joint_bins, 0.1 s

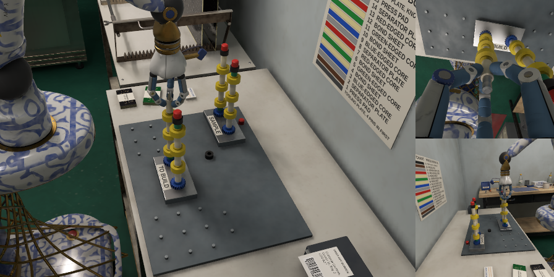R joints 42 12 41 117 -10 54 110, 433 -38 260, 0 0 -100, -28 -96 0, 12, tips 0 -11 146, 14 8 146, -13 8 146. Torso joints 509. Base. Camera 313 -898 913, 19 72 -67, 97 -22 4

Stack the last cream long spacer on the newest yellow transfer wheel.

128 128 128 128 128 127 128 0 128 126 130 134 130 131 123 130 130 128 128 128 128
